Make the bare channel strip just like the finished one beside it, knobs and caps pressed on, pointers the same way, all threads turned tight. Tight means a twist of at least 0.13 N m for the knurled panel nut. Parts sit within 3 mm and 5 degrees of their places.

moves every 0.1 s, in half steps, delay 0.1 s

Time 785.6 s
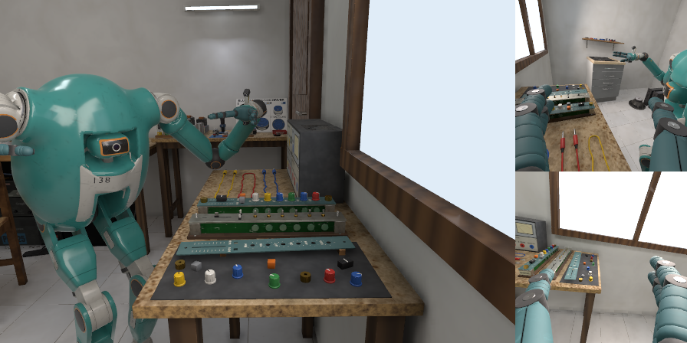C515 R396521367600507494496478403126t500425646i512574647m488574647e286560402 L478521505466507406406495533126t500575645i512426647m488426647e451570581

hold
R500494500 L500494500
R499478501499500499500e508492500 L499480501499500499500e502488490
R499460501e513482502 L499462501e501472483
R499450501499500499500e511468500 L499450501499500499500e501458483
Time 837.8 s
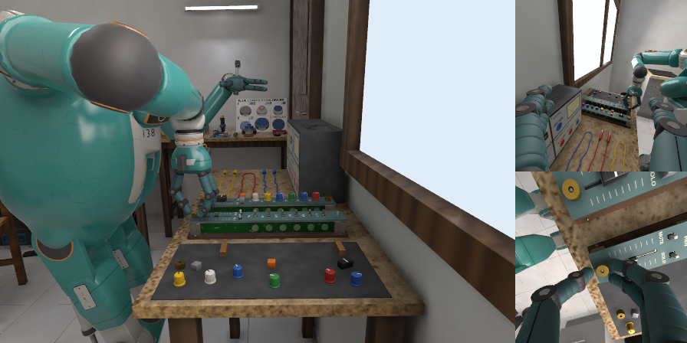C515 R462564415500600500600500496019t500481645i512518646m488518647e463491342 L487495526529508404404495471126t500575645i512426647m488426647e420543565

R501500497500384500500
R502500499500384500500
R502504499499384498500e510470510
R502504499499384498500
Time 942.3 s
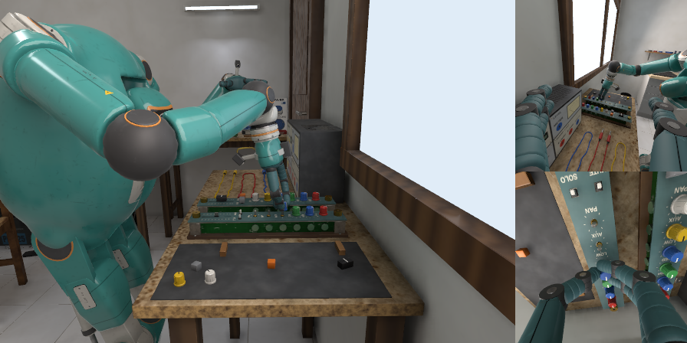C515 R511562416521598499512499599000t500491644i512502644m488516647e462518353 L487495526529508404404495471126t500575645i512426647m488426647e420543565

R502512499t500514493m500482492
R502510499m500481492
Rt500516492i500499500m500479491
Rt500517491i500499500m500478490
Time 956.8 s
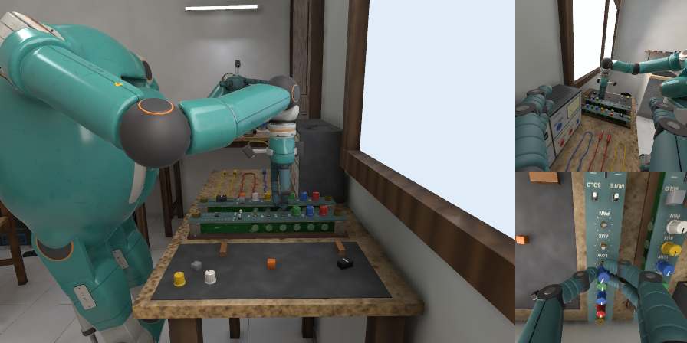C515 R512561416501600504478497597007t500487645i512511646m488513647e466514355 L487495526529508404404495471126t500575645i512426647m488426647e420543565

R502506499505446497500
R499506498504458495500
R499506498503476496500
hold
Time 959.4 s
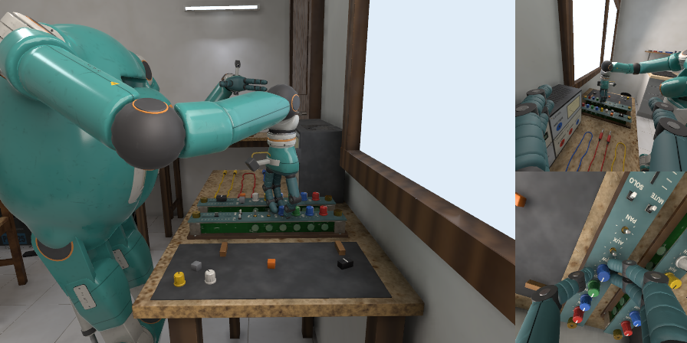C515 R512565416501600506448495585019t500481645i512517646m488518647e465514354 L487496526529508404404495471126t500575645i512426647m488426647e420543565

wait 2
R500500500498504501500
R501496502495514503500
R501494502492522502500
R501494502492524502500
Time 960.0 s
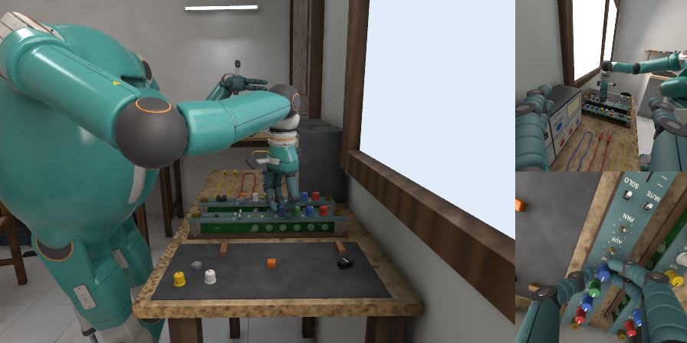C515 R512564416500600503456497590020t500481645i512517646m488518647e466514355 L487495526529508404404495471126t500575645i512426647m488426647e420543565

R500496500494518501500
hold
R500500500
hold
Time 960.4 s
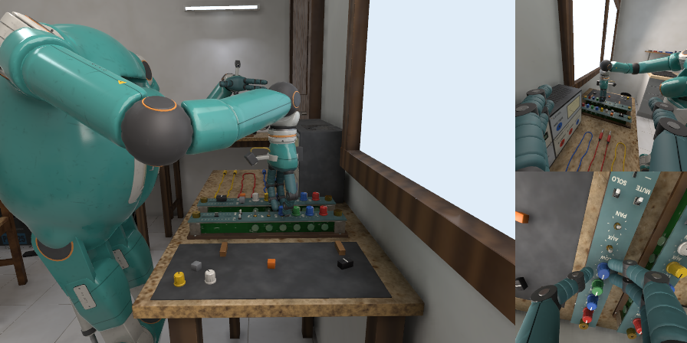C515 R512564416500600500463500593020t500481645i512517646m488518647e467513357 L487496526529508404404495471126t500575645i512426647m488426647e420543565

hold
Rt500505500i500496500m500494499
hold
Rt500505500i500496500m500494499
Rt500505500i500496500m500495500
Rt500505500i500496500m500501500
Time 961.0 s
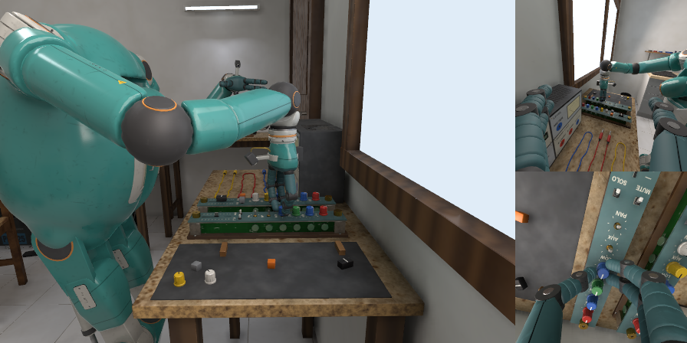C515 R512564416500600500463500593009t500486646i512514646m488513647e467513357 L487496526529508404404495471126t500575645i512426647m488426647e420543565

Rt500501500i500499500m500499500
Rt500503498i500498499m500497499
Rt500505497i500497498m500494498
Rm500495498
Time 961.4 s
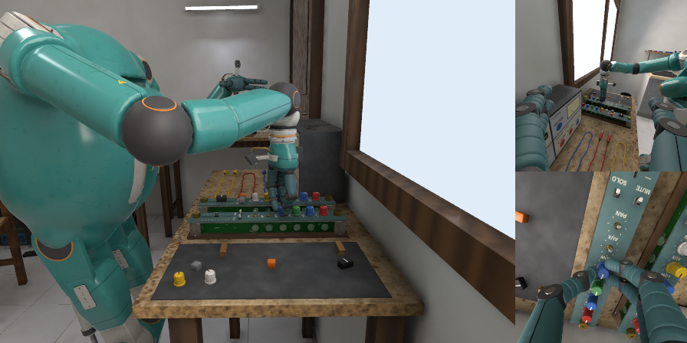C515 R512564416500600500463500593008t500488645i512513646m488513647e467513357 L487496526529508404404495471126t500575645i512426647m488426647e420543565

Ri500496498m500495498
Ri500496499
R500498500
hold
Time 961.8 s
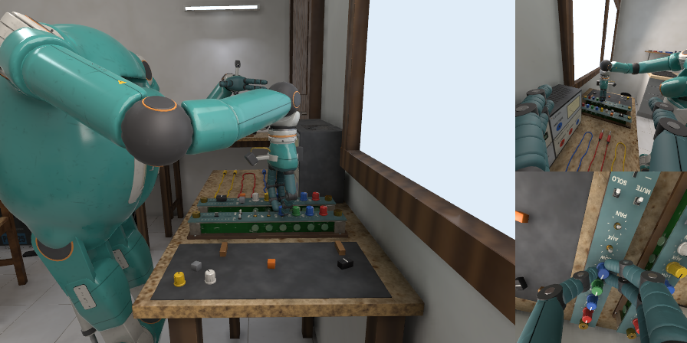C515 R512564416500600500463500593007t500488645i512513646m488512646e467513357 L487496526529508404404495471126t500575645i512426647m488426647e420543565

hold
Rt500505498
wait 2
R500500500498496501500t500509496i500492497m500492497
R500500500498492501500t500515493i500488495m500487495
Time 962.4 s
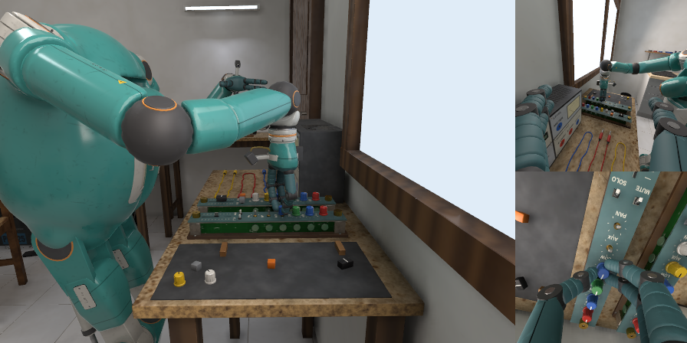C515 R512563416500600500462500593007t500488645i512512646m488512646e467513357 L487495526529508404404495471126t500575645i512426647m488426647e420543565

R500500500500490500500t500515493i500488495
R502500499502490499500m500487495
R500500500500494500500
R500500500
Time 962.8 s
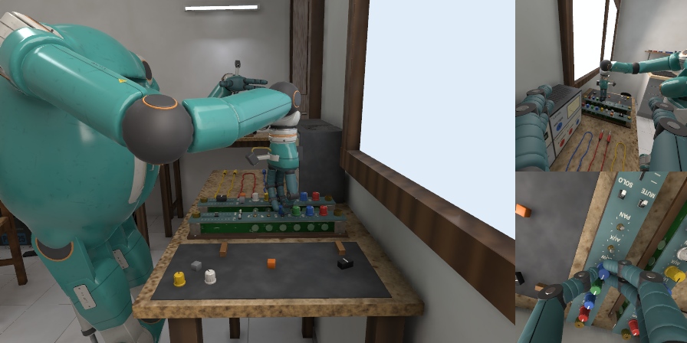C515 R512563416500600500456500590005t500489644i512511646m488512646e467513357 L487495526529508404404495471126t500575645i512426647m488426647e420543565

Rm500486494
hold
hold
hold
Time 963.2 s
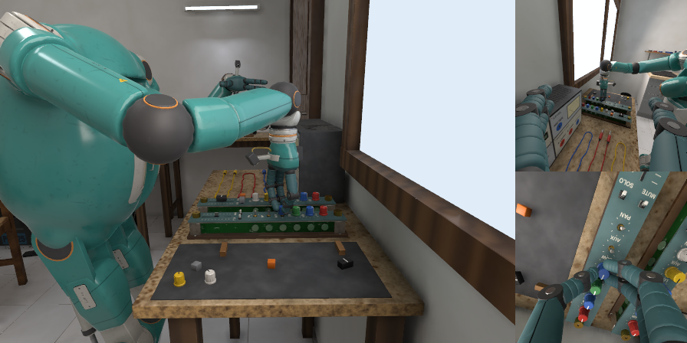C515 R512563416500600500456500590005t500489644i512511646m488512646e467513357 L487496526529508404404495471126t500575645i512426647m488426647e420543565

R500502500
R500508500
R500514500
R500516500
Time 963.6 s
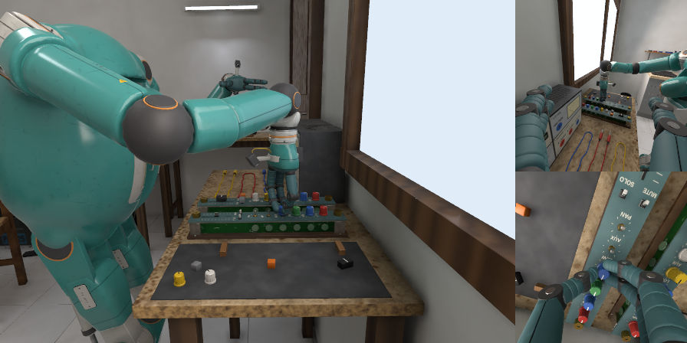C515 R513564416500600500456500590004t500489644i512510645m488511646e467513357 L487495526529508404404495471126t500575645i512426647m488426647e420543565

R500520500t500516493i500489496m500485494
R500522500t500518491i500488495m500484493
R499524498t500519490i500487495m500485494
R499524498
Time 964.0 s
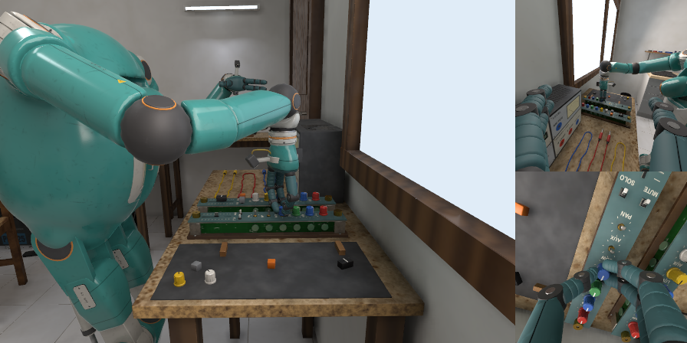C515 R512565416500600500456500590004t500489644i512510645m488510645e467513357 L486496526529508404404495471126t500575645i512426647m488426647e420543565

hold
R499514498
R500506500
R500500500
R500494500
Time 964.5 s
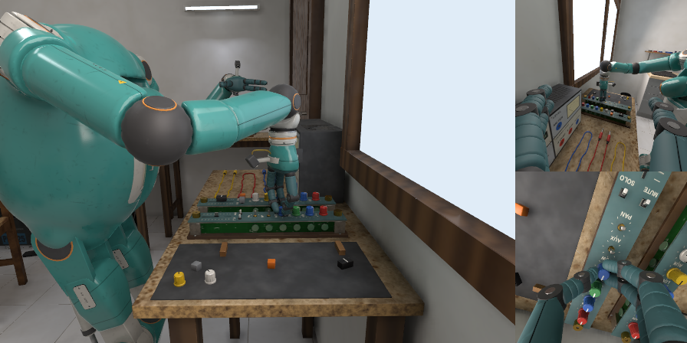C515 R512565416500600500456500590004t500489644i512510645m488511646e467513357 L487496526529508404404495471126t500575645i512426647m488426647e420543565

R500494500
hold
hold
hold
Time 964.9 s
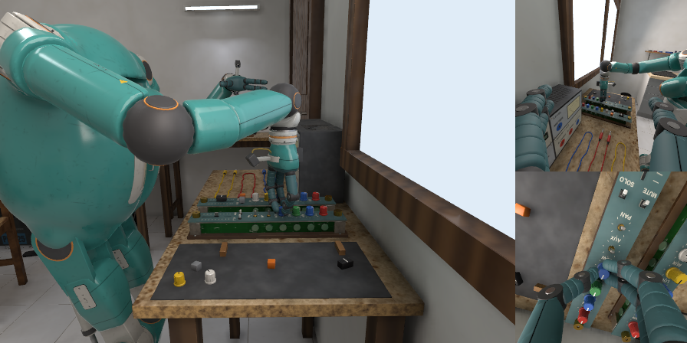C515 R512564416500600500456500590004t500490644i512510646m488511646e467513357 L487495526529508405404495471126t500575645i512426647m488426647e420543565

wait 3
R498496501
hold
hold
Rt500514494i500489496m500487495
R501496502t500505498i500496498m500496498
Rt500499500i500501500m500501500
R500496500t500498500i500502500m500502500
Rt500498500i500503500m500503500
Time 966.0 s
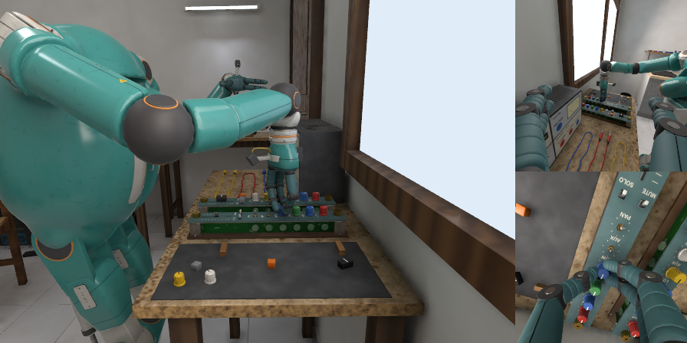C515 R512564416500600500456500590008t500487645i512512646m488513647e467513357 L487495526529508404404495471126t500575645i512426647m488426647e420543565

Rt500498499
Rt500499499
Ri500501499
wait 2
R500498500500498500500
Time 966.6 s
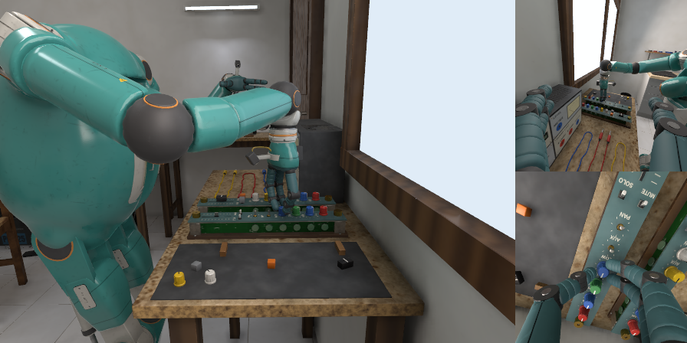C515 R512563416500600500456500590012t500485644i512514645m488515647e467513357 L487496526529508404404495471126t500575645i512426647m488426647e420543565

R497480495499486498500t500499501i500501501m500501500
R496464488499470494500t500498501
R496472475495442487500t500498501i500501501
R492488464488416482500
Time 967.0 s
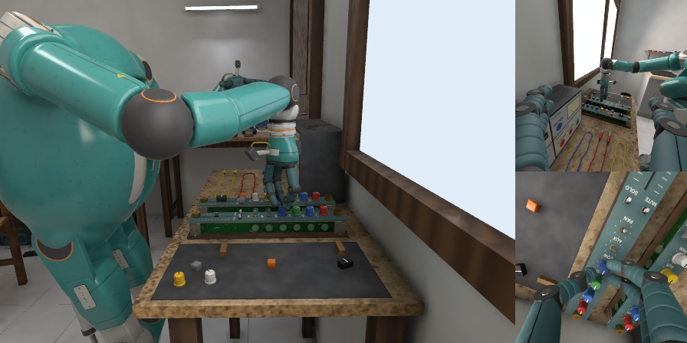C515 R512558414504600499442503581014t500484645i512516646m488516647e466509353 L487495526529507404404495471126t500575645i512426647m488426647e420543565

R489498458482402480500t500499500i500501500
R489500458481400481500
R490500460475402484500t500499500
R490500460470402482500
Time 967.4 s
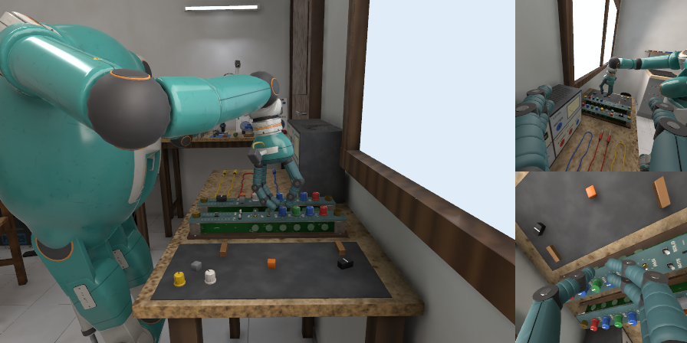C515 R510558405521598495405521522016t500483645i512516646m488516647e460503342 L487496526529507404404495471126t500575645i512426647m488426647e420543565

R490500460466404484500
R489500458462404484500
R492500459458406486500
R490500460454410486500
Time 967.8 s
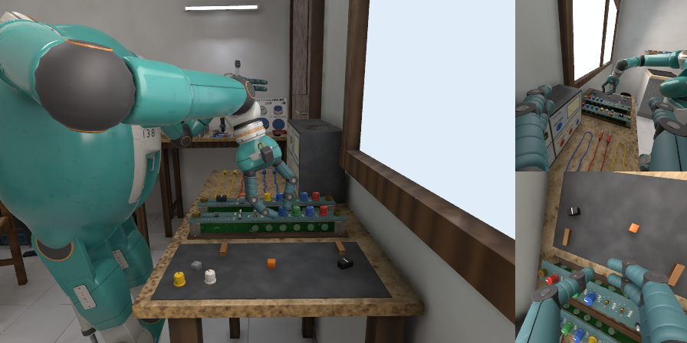C515 R508558396538592492420528448017t500482645i512517646m488516647e453496332 L487496526529507404404495471126t500575645i512426647m488426647e420543565

R490500460448410487500
R489502458444412489500
R492502459442416490500
R490506460442420490500
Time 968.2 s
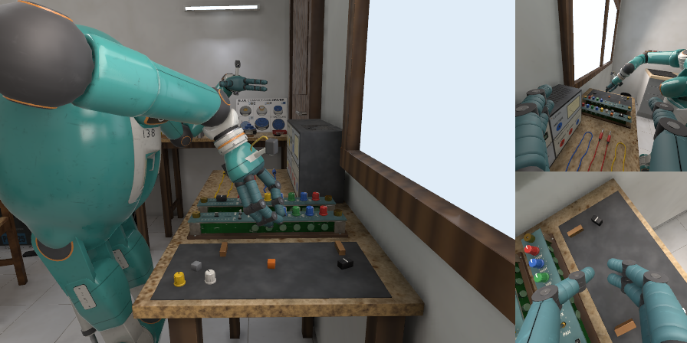C515 R507558388551585488466508406017t500482645i512517646m488516647e448491328 L487496526529507404404495471126t500575645i512426647m488426647e420543565

R491526466449436494500
R493546474459454495500e491508496
R498550488478474496500
R500542496
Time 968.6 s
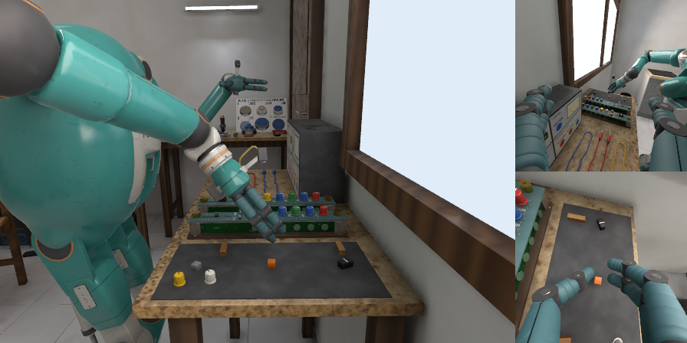C515 R505563381563577486513472405017t500482645i512517646m488516647e444489324 L487495526529508404404495471126t500575645i512426647m488426647e420543565

R499528498
hold
hold
hold
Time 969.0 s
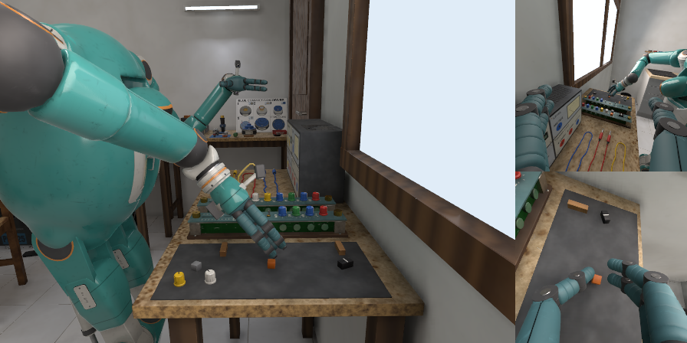C515 R505569381564576487517469406017t500482645i512517646m488516647e444493325 L487496526529508404404495471126t500575645i512426647m488426647e420543565

hold
hold
R500502500
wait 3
R497514499498494501500
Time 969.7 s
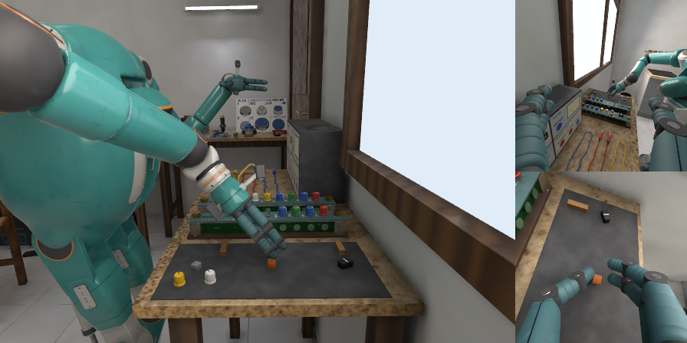C515 R505569381564576487517469406017t500482645i512517646m488516647e444493325 L487496526529508404404495471126t500575645i512426647m488426647e420543565

R495526503498488501500
R498528508500490500500e471556493
R499520503e442594490
R497512490e448574492
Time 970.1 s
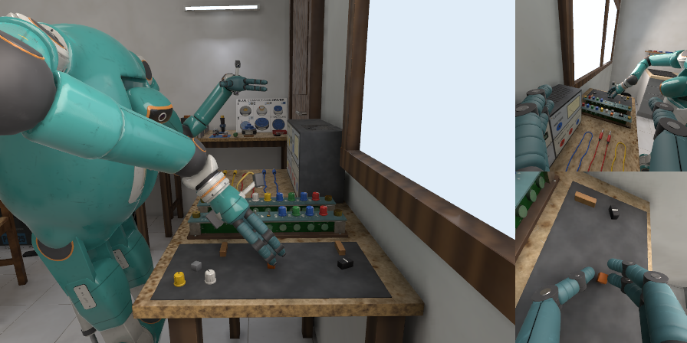C515 R505574382564576491523470407017t500483645i512517646m488516647e437504323 L487496526529508404404495471126t500575645i512426647m488426647e420543565

R500502491499502498500e476530497
hold
R501502497
hold
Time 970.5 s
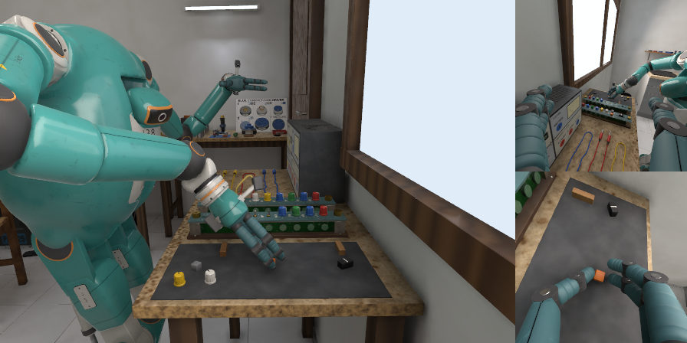C515 R505574381565576490522469407017t500483645i512517646m488516647e434508323 L487495526529508404404495471126t500575645i512426647m488426647e420543565

Rt500500501
Rt500503501i500496500m500496500
Rt500504500m500495500
Rt500505500i500496500m500495500
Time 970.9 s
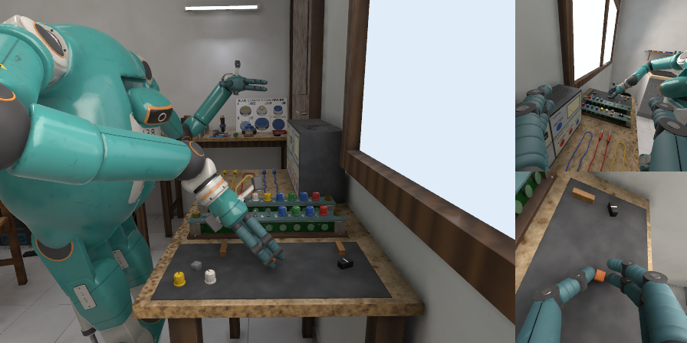C515 R505574381565576490522469407012t500485646i512514646m488514647e434508323 L487496526529508404404495471126t500575645i512426647m488426647e420543565

Rt500506500i500495500m500495500
Rt500501500m500499500
Rt500499499i500495500
Rt500499499i500495500
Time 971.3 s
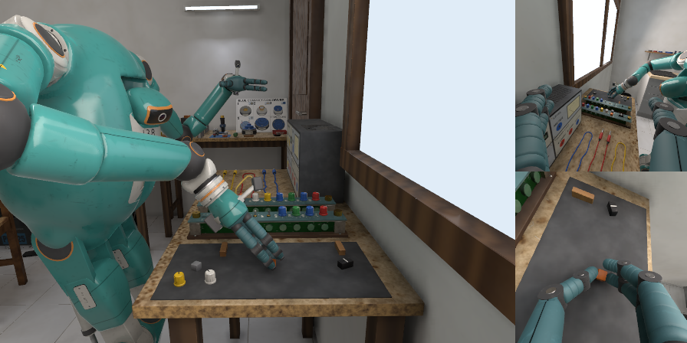C515 R505575381565576490522469407008t500486646i512510646m488513647e434507323 L487496526529508404404495471126t500575645i512426647m488426647e420543565

Ri500495500m500499499
Rt500502500i500500499m500497499
Rt500505498i500499498m500495498
R501496502t500506498i500498499m500494498
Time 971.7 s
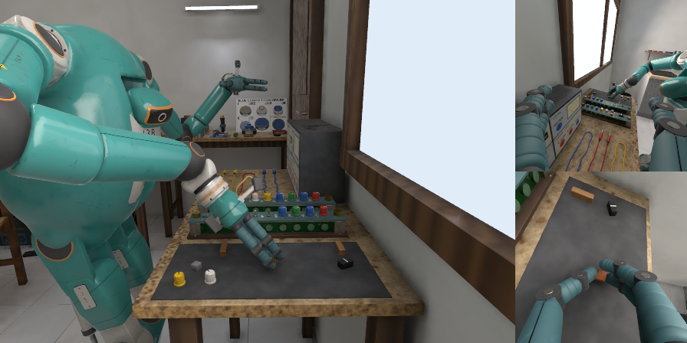C515 R505575381564576490522469407005t500487645i512506646m488513647e434508323 L487496526529508404404495471126t500575645i512426647m488426647e420543565

R501474502t500505498i500499499
R499446503500498500500t500502500i500501501m500496499
R498420508498490505500
R493412517495480512500
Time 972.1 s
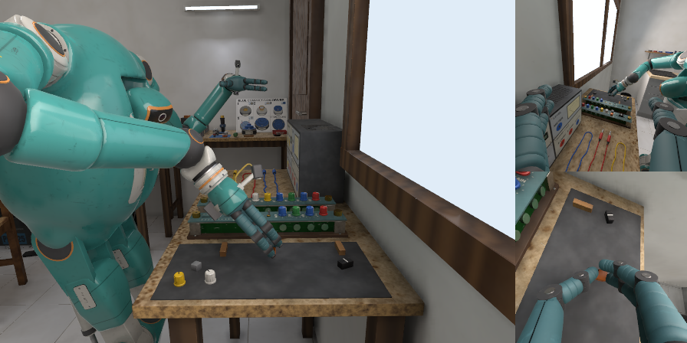C515 R504564381564577491525469408005t500487645i512506646m488513647e435501321 L487495526529508404404495471126t500575645i512426647m488426647e420543565

R487440534493460520500t500502499
R481476549493440524500
R480494552495430525500
R480498552498428522500
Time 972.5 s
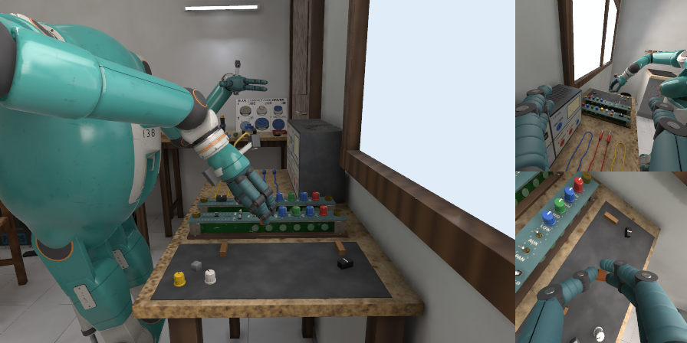C515 R500556391550586510563472428005t500487645i512506646m488512647e436489320 L487496526529508404404495471126t500575645i512426647m488426647e420543565

R479500554501426515500t500504498i500499499m500495498
R478502553504426512500t500503499i500499500
R478502553508426507500
R479500554513426502500
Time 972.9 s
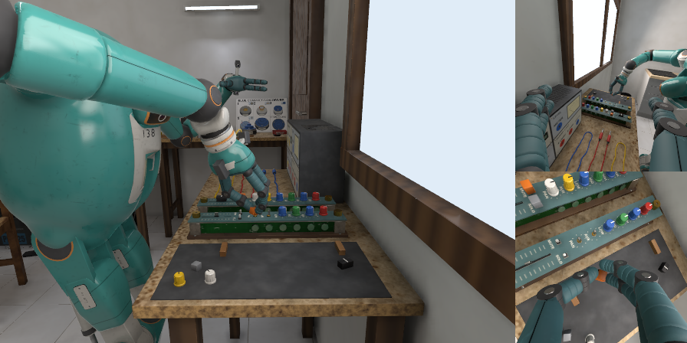C515 R496556402532589532592479466004t500487645i512506646m488512647e438486321 L487495526529508404404495471126t500575645i512426647m488426647e420543565

R479502554516426496500
R478502553520428491500
R478506548522434490500
R483510541521444489500
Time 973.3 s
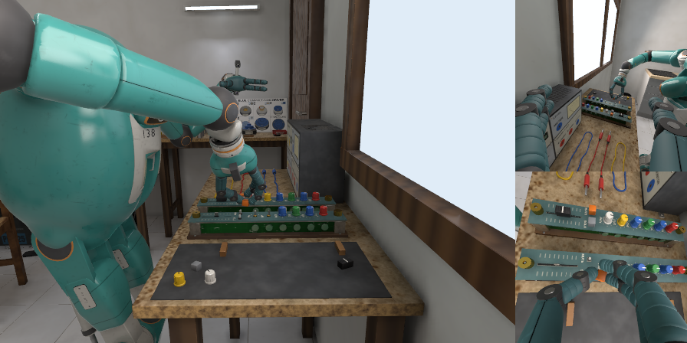C515 R490556414511582556596477515004t500487645i512506646m488512647e440488322 L487496526529508404404495471126t500575645i512426647m488426647e420543565

R488522529516464491500
R494528515508482493500
R497520504
hold
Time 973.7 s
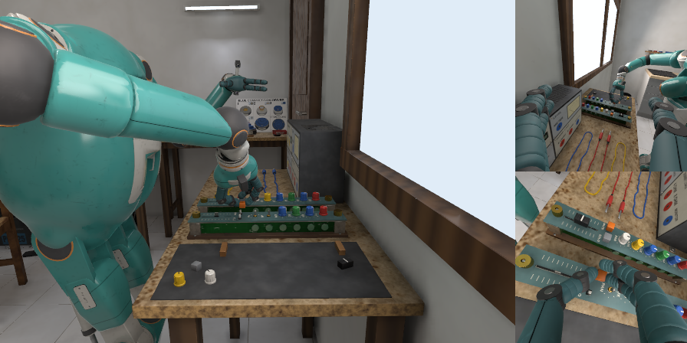C515 R488561419501576565589469534004t500487645i512505646m488512647e442496324 L487496526529508405404495471126t500575645i512426647m488426647e420543565

R500500500500500500500
hold
R498500501
R494502501502506495500e492488493
R491502500503512489500
R493502499501508490500
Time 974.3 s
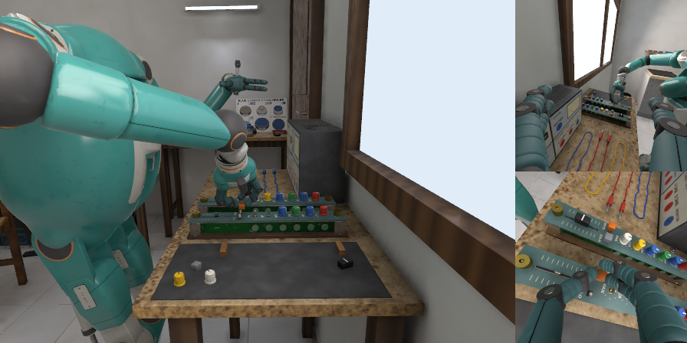C515 R487561420504575566589468532004t500487645i512505646m488512647e442495324 L487495526529508404404495471126t500575645i512426647m488426647e420543565

R496508500
R500510500
R500510500
R500506500
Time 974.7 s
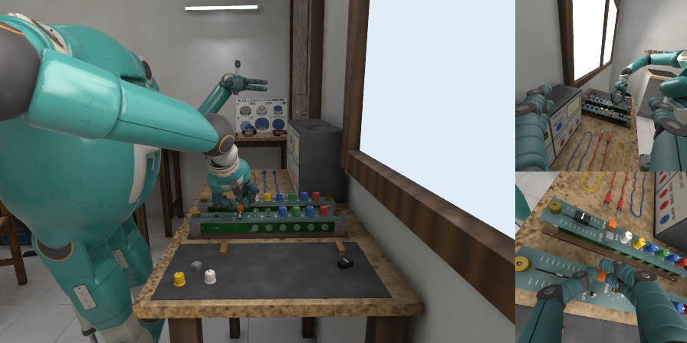C515 R487563419509575566589464529004t500487645i512505646m488512647e440495323 L487496526529508404404495471126t500575645i512426647m488426647e420543565

hold
hold
Rm500497499
Rt500501500m500499500
Rt500499500i500501500m500501500
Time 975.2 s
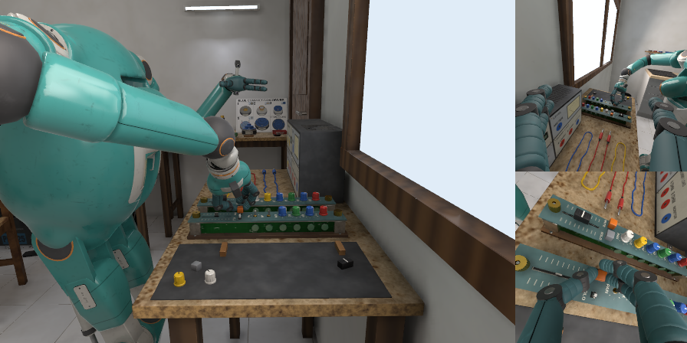C515 R487563420509575566589464529005t500487645i512505646m488512647e440495323 L487496526529508404404495471126t500575645i512426647m488426647e420543565

Rt500498500i500503500m500502500
Rt500496500i500504500m500503500
Ri500504500m500503500
Rt500498500i500507501
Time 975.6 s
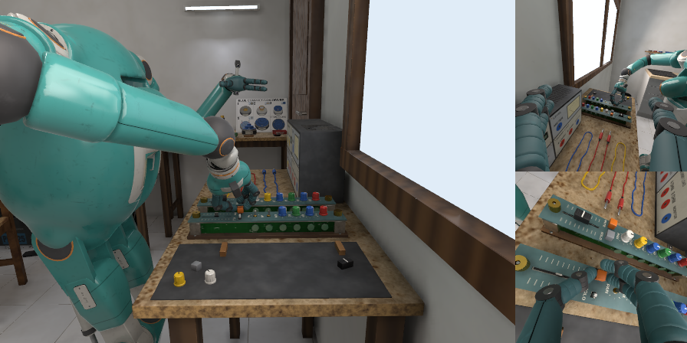C515 R487563420509575566589464529010t500484646i512508646m488515647e440495323 L487495526529508404404495471126t500575645i512426647m488426647e420543565

Rm500500499
R500498500i500505500
R500488500
R498478501499500503500
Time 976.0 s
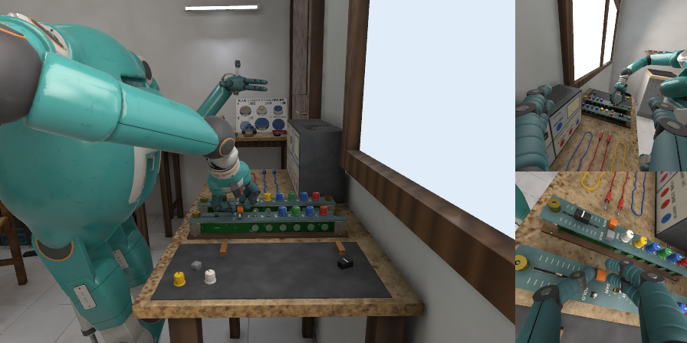C515 R487563419509575566589464529014t500483645i512514647m488515647e440495323 L487496526529508404404495471126t500575645i512426647m488426647e420543565

R490478499499496510500i500501500
R483486498500492516500
R482498496501492518500
R485506497500494516500
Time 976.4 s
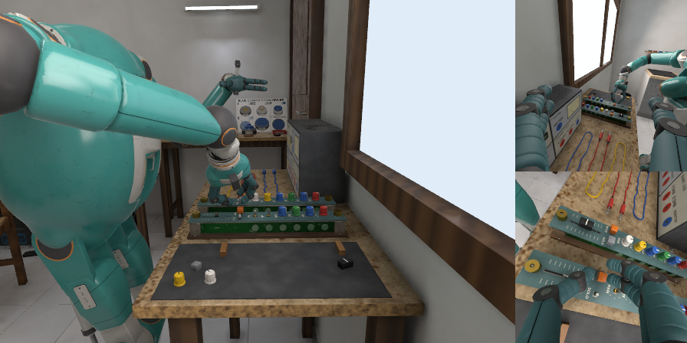C515 R484559419501576566590472532015t500483645i512515646m488515646e441494323 L487495526529508404404495471126t500575645i512426647m488426647e420543565

R490504499499496510500
R497500499500498504500
hold
hold
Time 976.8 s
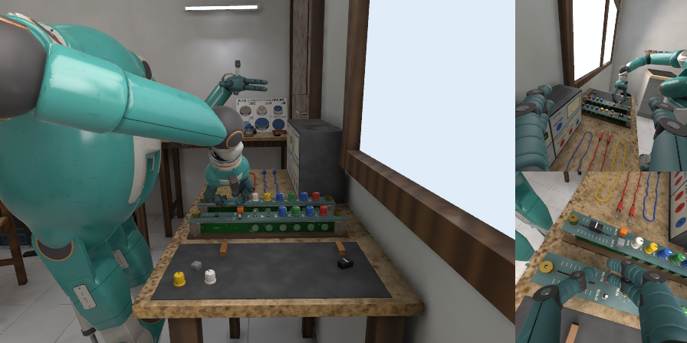C515 R482560419494575565591478534015t500483645i512515646m488515646e441494323 L487495526529508404404495471126t500575645i512426647m488426647e420543565

R500506500
R500512500
R500516500
R499516498
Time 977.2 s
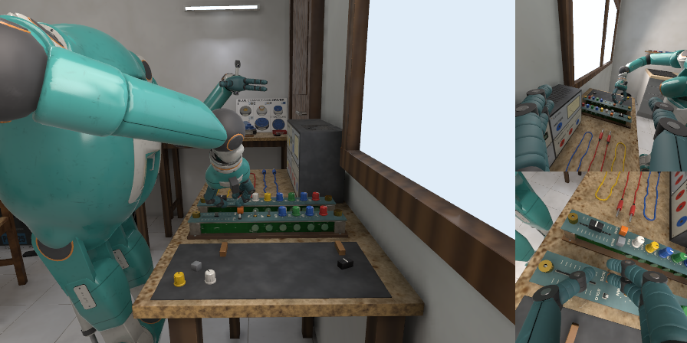C515 R482561419494575566591477534015t500483645i512515646m488514646e441495324 L487495526529508404404495471126t500575645i512426647m488426647e420543565

R499518498
R499522498m500502502
R499524498m500503503
hold
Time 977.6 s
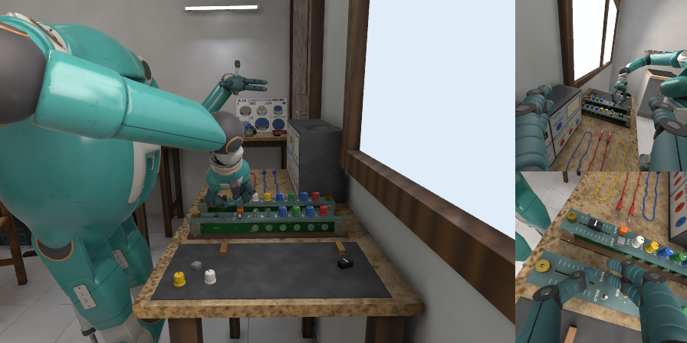C515 R483561419495575566591476534014t500483645i512515646m488513644e441496324 L486496526529507404404495471126t500575645i512426647m488426647e420543565

Rm500504504
Rm500505505
hold
Rm500506506
R495520496i500501501m500507506
R494504489496504505500i500501500m500508505
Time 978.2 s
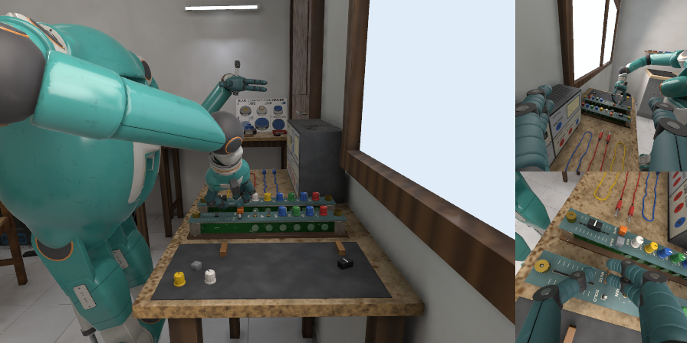C515 R483561419496575566591475534014t500483645i512515646m488513645e441495323 L486496526529508404404495471126t500575645i512426647m488426647e420543565

R490486478495508503500i500501500m500509505
R483482443496522500500
R472484410494536497500m500499499
R463494393494544494500m500496497
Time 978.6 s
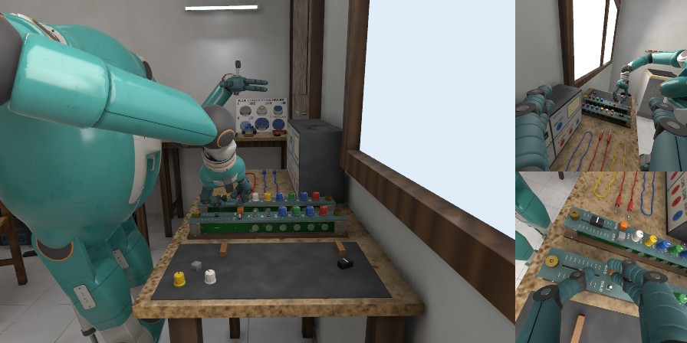C515 R480559410503577564594476523019t500483645i512516646m488522650e430486317 L487496526529508404404495471126t500575645i512426647m488426647e420543565

R462498391496546493500m500495497
R464502395501544493500m500497498
R467508402502540492500
R475530425502530495500
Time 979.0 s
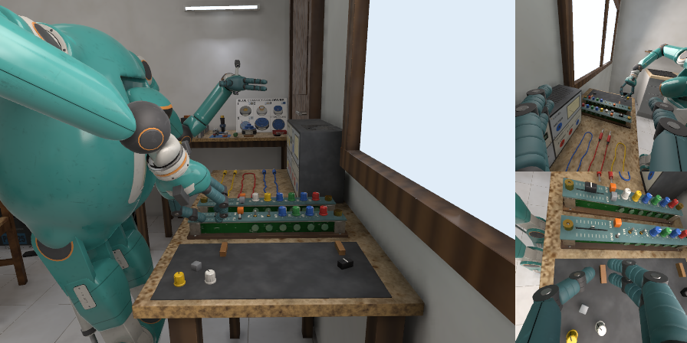C515 R473558387528577557595471491016t500483645i512517646m488517647e409466314 L487495526529507404404495471126t500575645i512426647m488426647e420543565

R486548453501518497500
R495552478502508499500
R498540492
R499522498
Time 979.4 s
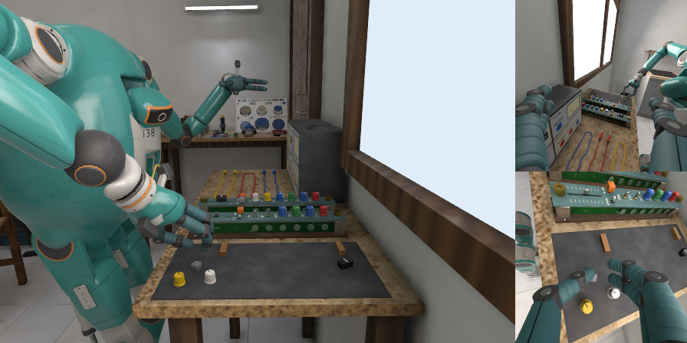C515 R470567378537575554593470479016t500483645i512517646m488516647e408470313 L487495526529508405404495471126t500575645i512426647m488426647e420543565

hold
hold
hold
R497510504500494500500
